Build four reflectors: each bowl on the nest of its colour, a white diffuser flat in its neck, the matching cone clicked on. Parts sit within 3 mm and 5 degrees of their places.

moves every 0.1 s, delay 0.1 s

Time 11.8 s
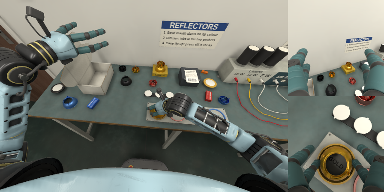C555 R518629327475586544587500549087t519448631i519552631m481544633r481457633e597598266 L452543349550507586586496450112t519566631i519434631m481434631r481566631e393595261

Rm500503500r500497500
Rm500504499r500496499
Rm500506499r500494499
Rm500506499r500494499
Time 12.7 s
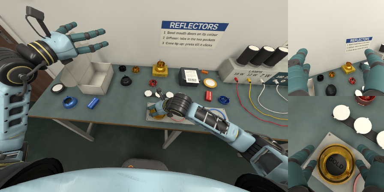C555 R518629327475586544587500549087t519448631i519552631m481552631r481448631e597598266 L452543349550507586586496450112t519566631i519434631m481434631r481566631e393595261

R502479500
R509466504501502501500e505489510
R518461510502505501500t500497500i500503500m500503500r500497500e509485510
R528460516503512501500
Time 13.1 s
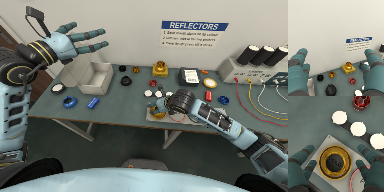C555 R520622328475586545587500548087t519448631i519552631m481552631r481448631e598597268 L452543349550507586586496450112t519566631i519434631m481434631r481566631e393595261

R535464520505517501500t500497500
R540467522506521501500
R543470524506523501500
R544472525506523501500
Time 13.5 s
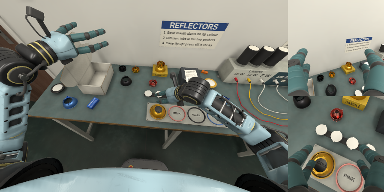C555 R534608336485582555596500527093t519445631i519554631m481555631r481445631e602591269 L452543349550507586586496450112t519566631i519434631m481434631r481566631e393595261

R543476525506522501500
R544481525506520501500
R545485525505517500500e511489497
R539491522504513500500
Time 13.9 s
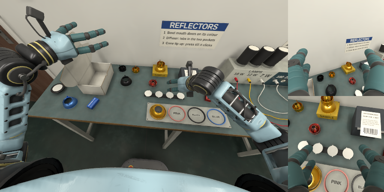C555 R547602344497579561600500505093t519445631i519555631m481555631r481445631e605589269 L452543349550507586586496450112t519566631i519434631m481434631r481566631e393595261

R529495516503510500500
R516499508502506500500
hold
hold
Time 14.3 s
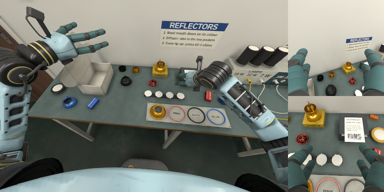C555 R557600350504577564600500494093t519445631i519555631m481555631r481445631e607587267 L452543349550507586586496450112t519566631i519434631m481434631r481566631e393595261

R500499499
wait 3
B500502500
B500507500
B500515500
